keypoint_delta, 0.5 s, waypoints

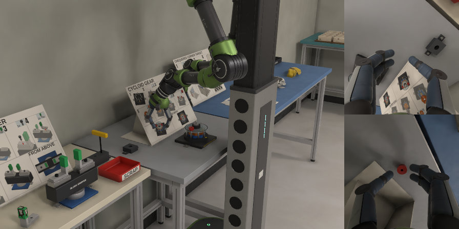R 47 817 2349, 0 100 0, 90 0 43, 34, tips 0 -26 145, 12 25 146, -12 25 146. L -55 725 1823, -1 100 0, -99 -1 15, 30, tips 0 24 145, 12 -24 146, -12 -23 146. Base. Camera 856, 0 35 94, 100 0 0

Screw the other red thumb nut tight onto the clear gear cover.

R500520499504500503495500499t500501499i500500500m500500500 L500500500496500501505500499t500500499i500500500m500499500 B500500500
